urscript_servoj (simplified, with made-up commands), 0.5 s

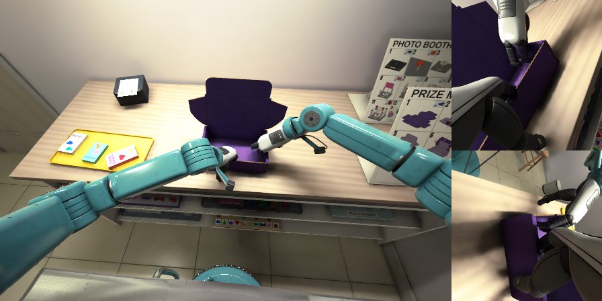R joints 65 32 -73 79 86 -51 -88, 557 -98 33, 48 6 -87, -38 91 -15, 14, tips 14 31 124, 22 58 125, 4 62 125. L joints 44 22 -65 106 19 -75 42, 456 30 19, -3 3 -100, -90 44 4, 51, tips 15 -15 125, 22 -82 126, 4 -79 125. Torso joints 278. Base. Head 5 54. Camera 150 6 563, 58 5 -81, 8 -100 0
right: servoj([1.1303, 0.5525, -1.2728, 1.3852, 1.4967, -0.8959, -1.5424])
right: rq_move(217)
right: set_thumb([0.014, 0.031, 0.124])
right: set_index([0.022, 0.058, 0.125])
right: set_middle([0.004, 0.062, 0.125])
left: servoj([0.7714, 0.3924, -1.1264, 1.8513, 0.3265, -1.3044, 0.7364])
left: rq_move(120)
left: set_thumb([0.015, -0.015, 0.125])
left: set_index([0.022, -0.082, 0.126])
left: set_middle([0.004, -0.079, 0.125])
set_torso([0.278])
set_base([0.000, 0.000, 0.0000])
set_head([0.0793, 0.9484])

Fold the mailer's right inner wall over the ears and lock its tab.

right: servoj([0.9574, 0.6551, -1.2165, 1.5828, 1.1524, -0.5737, -1.0795])
right: rq_move(229)
right: set_thumb([0.015, 0.032, 0.124])
right: set_index([0.021, 0.053, 0.122])
left: servoj([0.7739, 0.3848, -1.1336, 1.8200, 0.3382, -1.3113, 0.7261])
left: rq_move(114)
left: set_index([0.021, -0.084, 0.126])
left: set_middle([0.005, -0.080, 0.125])
set_base([0.000, 0.000, -0.0001])
set_head([0.0782, 0.9491])
